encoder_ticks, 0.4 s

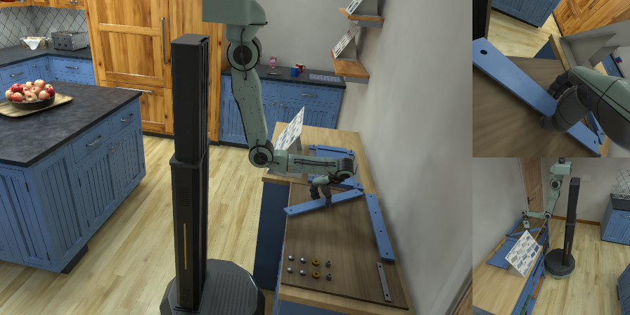R joints 2 9 84 32 -103 -123, 482 82 33, 19 2 -98, -53 84 -9, 57, tips 20 18 149, 31 94 150, 8 94 150, -13 48 80. Torso joints 835. Base. Camera 179 -1194 912, -8 87 -48, 99 12 6
2069,2145,3007,2411,876,644,57,20,18,149,31,94,150,8,94,150,-13,48,80,835,0,0,2048

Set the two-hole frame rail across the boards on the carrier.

2069,2145,3007,2410,877,644,32,20,34,146,30,82,149,8,83,148,-13,49,79,835,0,0,2048
